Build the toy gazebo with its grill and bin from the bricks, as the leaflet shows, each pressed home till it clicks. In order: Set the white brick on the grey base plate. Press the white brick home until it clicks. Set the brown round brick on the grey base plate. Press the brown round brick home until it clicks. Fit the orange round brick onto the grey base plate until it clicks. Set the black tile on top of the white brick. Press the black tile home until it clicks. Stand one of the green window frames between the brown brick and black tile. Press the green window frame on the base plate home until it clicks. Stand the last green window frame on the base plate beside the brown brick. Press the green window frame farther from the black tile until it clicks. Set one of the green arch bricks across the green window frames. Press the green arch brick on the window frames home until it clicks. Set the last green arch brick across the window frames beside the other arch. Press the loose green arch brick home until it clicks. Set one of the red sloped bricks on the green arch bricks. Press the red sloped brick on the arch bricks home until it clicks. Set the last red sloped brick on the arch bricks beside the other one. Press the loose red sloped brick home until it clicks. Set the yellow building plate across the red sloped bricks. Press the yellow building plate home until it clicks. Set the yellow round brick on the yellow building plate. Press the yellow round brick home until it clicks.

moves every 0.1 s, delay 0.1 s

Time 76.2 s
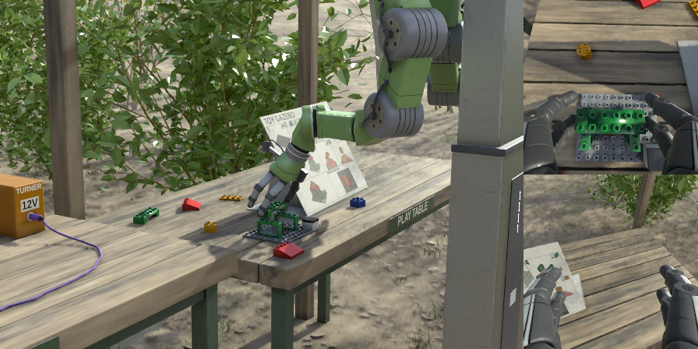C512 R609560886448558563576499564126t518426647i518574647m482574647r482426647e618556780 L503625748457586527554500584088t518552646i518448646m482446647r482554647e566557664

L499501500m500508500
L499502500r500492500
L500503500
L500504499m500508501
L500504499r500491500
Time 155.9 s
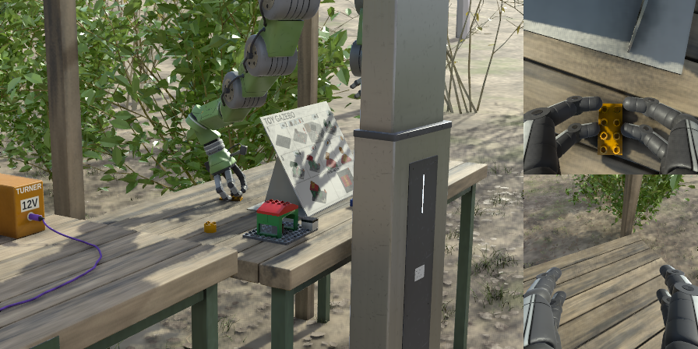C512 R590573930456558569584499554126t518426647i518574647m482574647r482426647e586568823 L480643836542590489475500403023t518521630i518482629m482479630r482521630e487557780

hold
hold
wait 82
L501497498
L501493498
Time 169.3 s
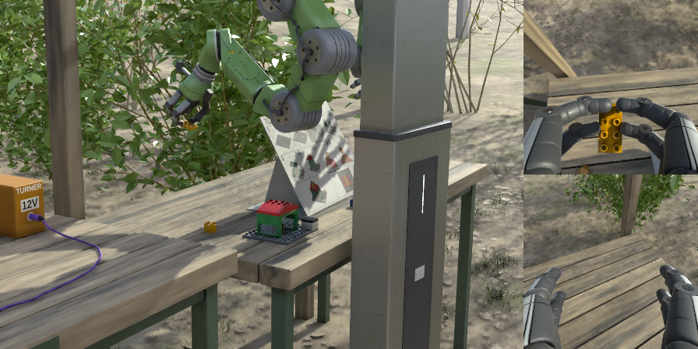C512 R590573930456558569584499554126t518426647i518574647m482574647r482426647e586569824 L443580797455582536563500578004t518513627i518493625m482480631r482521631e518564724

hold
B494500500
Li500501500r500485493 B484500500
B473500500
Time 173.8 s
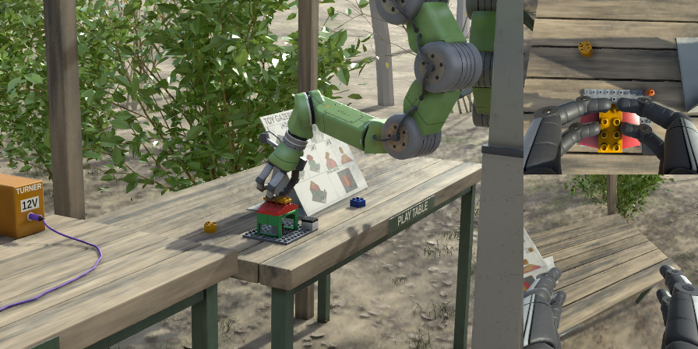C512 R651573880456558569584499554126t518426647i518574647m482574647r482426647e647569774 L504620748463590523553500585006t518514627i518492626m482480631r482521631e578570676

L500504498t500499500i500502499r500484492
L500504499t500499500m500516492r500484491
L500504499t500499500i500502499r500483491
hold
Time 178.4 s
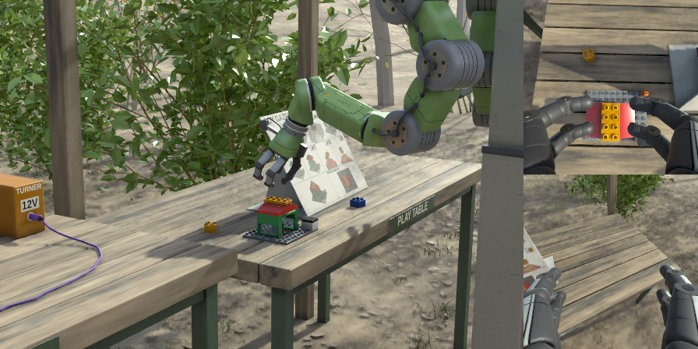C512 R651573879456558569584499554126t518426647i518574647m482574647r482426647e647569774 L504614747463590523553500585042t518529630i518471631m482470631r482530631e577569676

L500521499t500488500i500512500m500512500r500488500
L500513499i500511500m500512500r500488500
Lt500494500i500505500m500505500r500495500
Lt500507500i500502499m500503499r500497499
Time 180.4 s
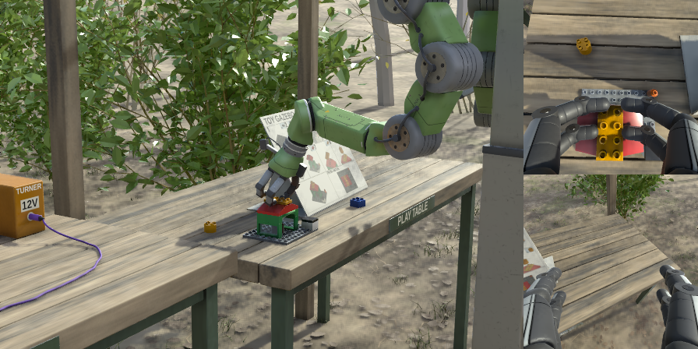C512 R652573879456557569584499554126t518426647i518574647m482574647r482426647e647569773 L504623748463590523553500585009t518517628i518492626m482478626r482521626e577570676

L501497498t500498500i500503499m500516497r500484497e502501498
L500497499t500498499m500517494r500483494e502499498
Lt500498499i500503499m500518492r500482492e501499499
L500499499t500498499i500502499r500481492
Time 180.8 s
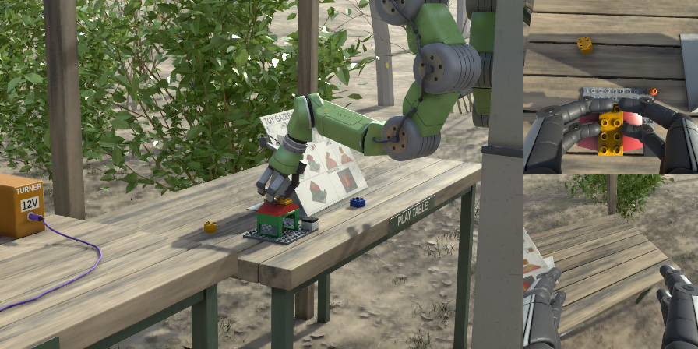C512 R651573879456558569584499554126t518426647i518574647m482574647r482426647e647569774 L504622747464591522553500585004t518515627i518495625m482480630r482521630e577571676

Li500503499m500519491r500481491
Li500502498m500520490r500480490
Lt500501500i500499500m500517491r500483491
L500499499t500507502i500487504m500506496r500493496
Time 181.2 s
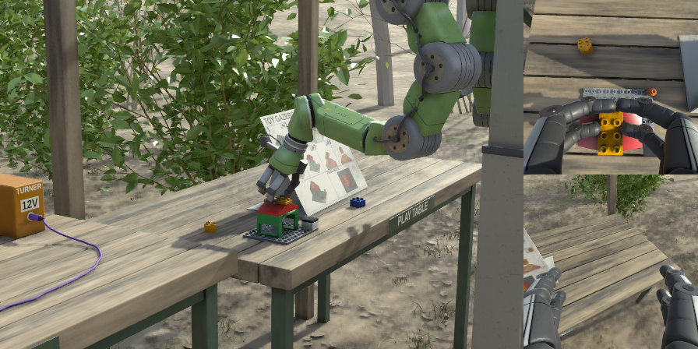C512 R651573879456558569584499554126t518426647i518574647m482574647r482426647e647569774 L504622747463590523553500585000t518514626i518498623m482480631r482521631e578570676

Lt500514504i500476507m500495499r500505499
Lt500514505i500476506m500491500r500508500
Lm500490501r500510501
Lm500494501r500506501
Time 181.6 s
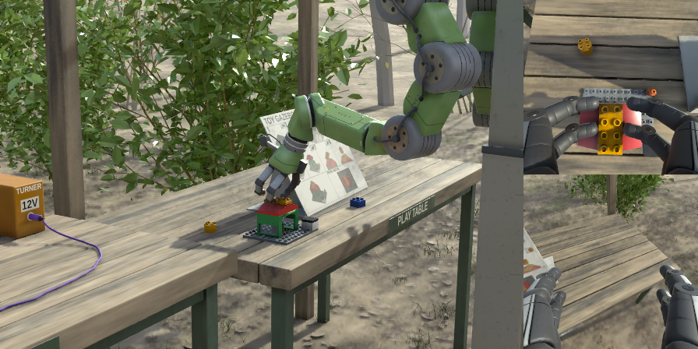C512 R651573879456558569584499554126t518426647i518574647m482574647r482426647e647569774 L504622747463590523553500585039t518528631i518474630m482473630r482527630e578570675

Lr500502500
L500497499
L500492499t500500499
L500486499
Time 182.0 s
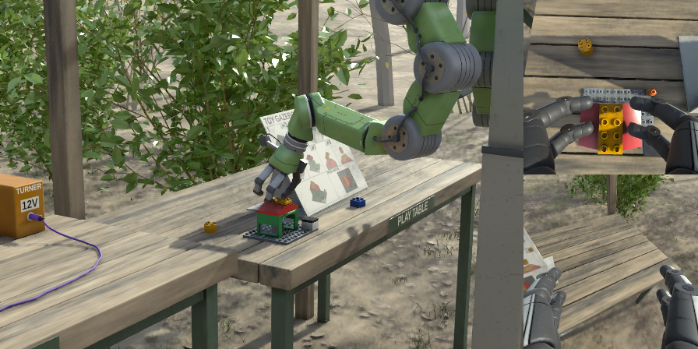C512 R651573879456558569584499554126t518426647i518574647m482574647r482426647e647569774 L504620747463590522553500585042t518530632i518471630m482471631r482530630e578570676

L500482499
L500480499
L500481499
L500487499
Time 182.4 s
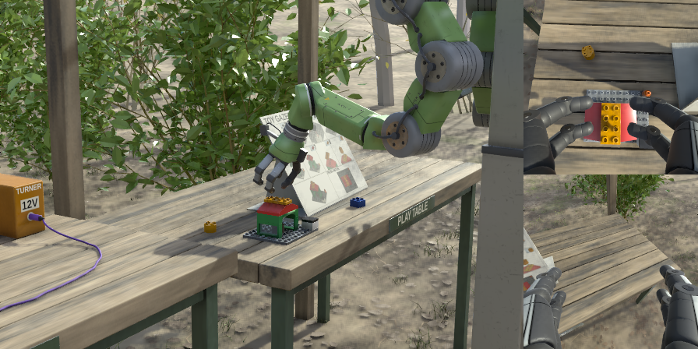C512 R651573879456558569584499554126t518426647i518574647m482574647r482426647e647569774 L504613747463590523553500585042t518529631i518471630m482471631r482529630e577568676

hold
L500499499
hold
hold
L500504499
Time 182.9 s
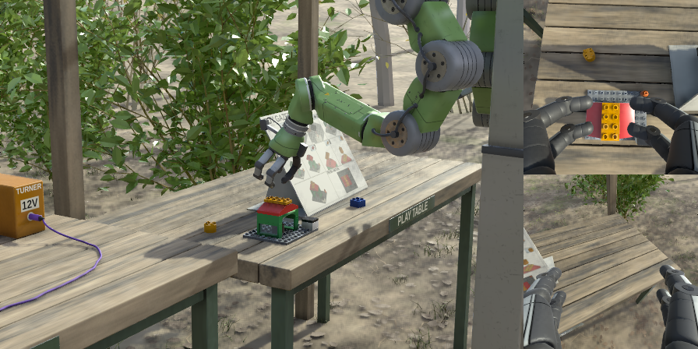C512 R651573879456558569584499554126t518426647i518574647m482574647r482426647e647569774 L504611747463590523553500585042t518529631i518471630m482471631r482529630e577568676

L500510499
L500517499
L500520499t500499500m500501500
L501519499t500493500i500506500m500506500r500494500
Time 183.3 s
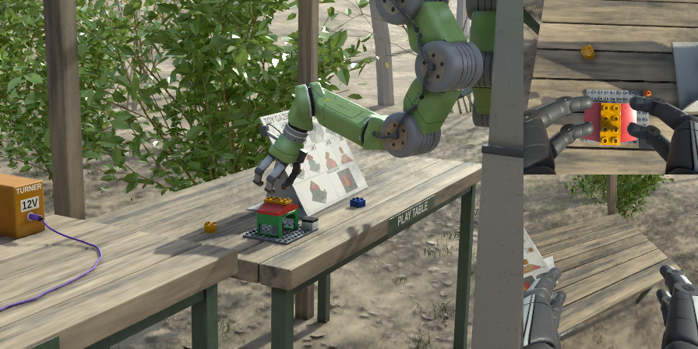C512 R651573879456558569584499554126t518426647i518574647m482574647r482426647e647569774 L504618748463590522553500585042t518529631i518471630m482471631r482529630e577569676

L500515499t500488500i500512500m500512500r500488500
L501509499t500489500i500512500m500512500r500488500
L500504499t500492500i500505500m500505500r500493500
Li500505500m500500499r500501500
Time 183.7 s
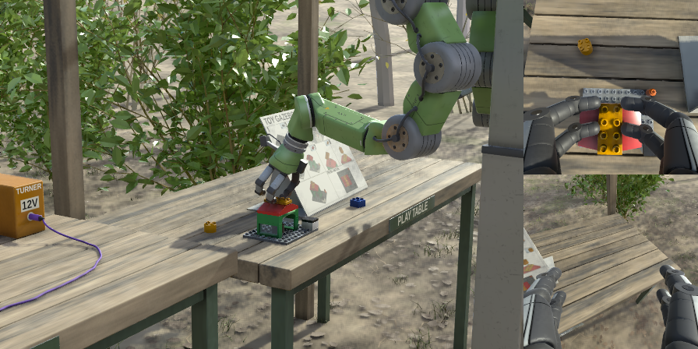C512 R651573879456558569584499554126t518426647i518574647m482574647r482426647e647569774 L504621748463590523553500585019t518517631i518482630m482479631r482521631e578570675

Lt500505499i500504498m500507497r500494498
Lt500506498r500494497
hold
L501502498
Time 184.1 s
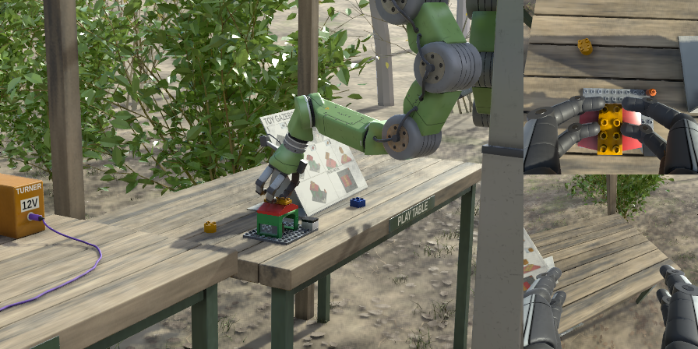C512 R651573879456558569584499554126t518426647i518574647m482574647r482426647e647569774 L504622748463590523553500585019t518521629i518486629m482479630r482521630e578570676

L501507498t500501500
L502512497
L502515496
L503519495t500499500i500501499m500508498r500493498
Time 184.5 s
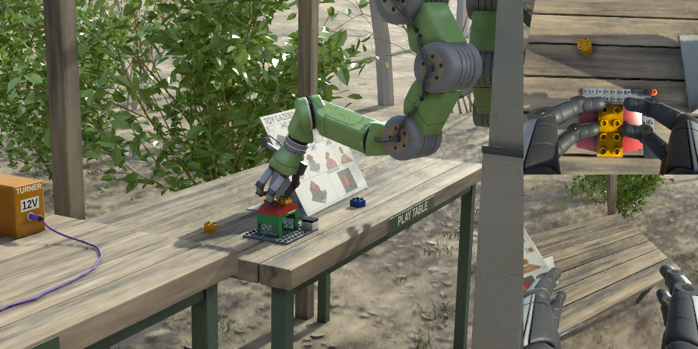C512 R652573879456558569584499554126t518426647i518574647m482574647r482426647e647569774 L504623748463590523553500585020t518522629i518486629m482478629r482521629e578570675

L504523494i500502499m500509499r500492499
L505527493t500498499i500503498m500510499r500491499
L506532492t500498499i500503499r500490500
L506535491t500497499i500504499m500513500r500488500
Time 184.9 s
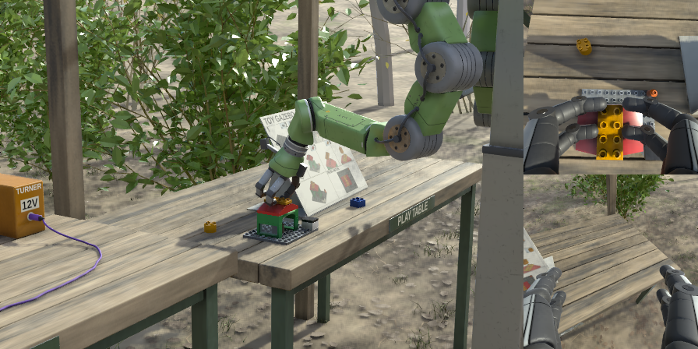C512 R652573879456557569584499554126t518426647i518574647m482574647r482426647e647569773 L504624748462589524553500585016t518520629i518488627m482477625r482522625e578571676

L507535491t500497499i500504499m500514501r500487501
R497500500 L498501500500500500500t500497499i500504499m500515501r500486501
L497502500500500500500t500499500i500501500m500513502r500488502
L496504501t500502502i500494503m500506502r500494502
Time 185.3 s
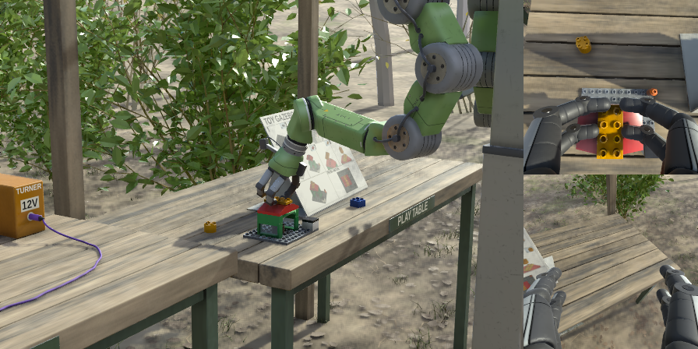C512 R652573879456558569584499554126t518426647i518574647m482574647r482426647e647569773 L503623748464590523553499585008t518517628i518492626m482479628r482521629e577570677

Lt500504503i500488504m500501502r500499502
Li500487504m500500502r500500502
L500506499t500503501m500500502
L500505499i500496501r500500502
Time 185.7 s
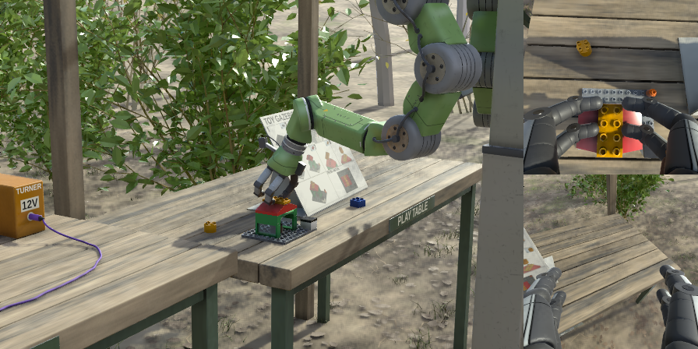C512 R652573879456558569584499554126t518426647i518574647m482574647r482426647e647569773 L503623748463590524553499585025t518521630i518480631m482478629r482522629e577570676

L500504499m500500503
hold
L500503499m500501503r500500502
L500502498
L500501498
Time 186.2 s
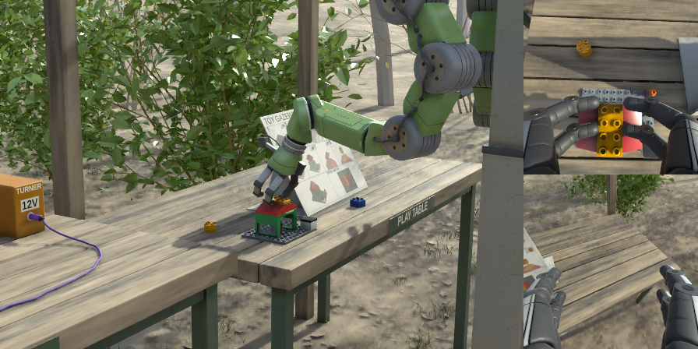C512 R652573879456558569584499554126t518426647i518574647m482574647r482426647e647569773 L503622748463590524553499585027t518522630i518479631m482478631r482523631e577570676

L500501499r500499501
L501501499500500500500t500495500i500505500m500501500r500499499
L503501497
L503501497499500500500i500505500m500501499
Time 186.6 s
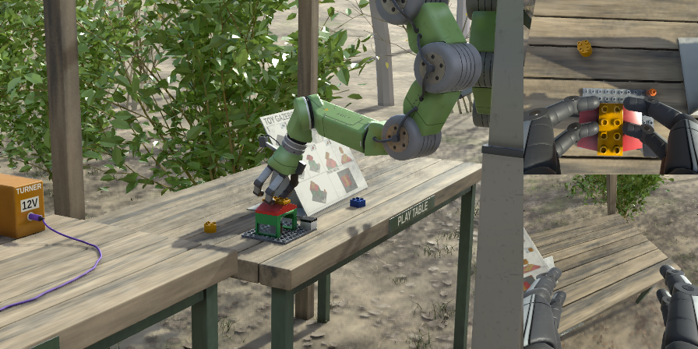C512 R651573879456558569584499554126t518426647i518574647m482574647r482426647e647569773 L503622748463590524553500585022t518519630i518481631m482478632r482523631e578570675

R500499499 Lt500497500i500503500
hold
L501500499t500502500i500502499m500503499r500497499
Lt500498498i500509496m500510496r500490496
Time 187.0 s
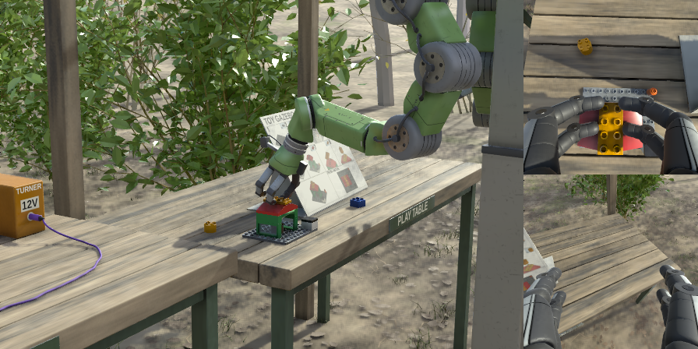C512 R651573880456558569584499554126t518426647i518574647m482574647r482426647e647569774 L504622748463590523553500585015t518516630i518485631m482478631r482523631e578570675

Lt500493495i500516491m500518491r500482492
Lt500491494i500515490m500519490r500482490
Lt500500499i500501498m500511495r500489495
L500499499t500513504i500482506m500499499r500501499
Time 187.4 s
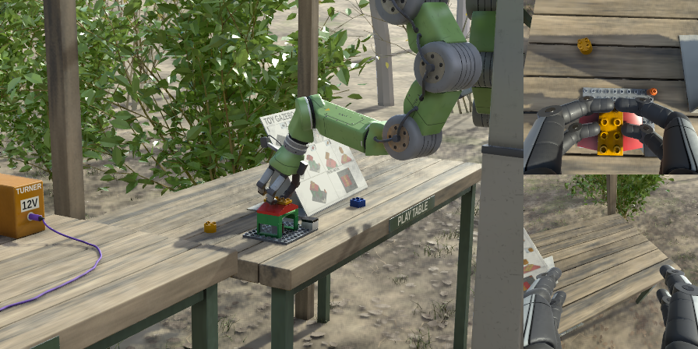C512 R651573879456558569584499554126t518426647i518574647m482574647r482426647e647569774 L504622748463590523553500585000t518511626i518497623m482479630r482521630e578570675

Lt500516503i500478507m500492501r500508501
Lt500514503i500478505m500491500r500508500
Lm500492500r500507500
Lm500497500r500503500
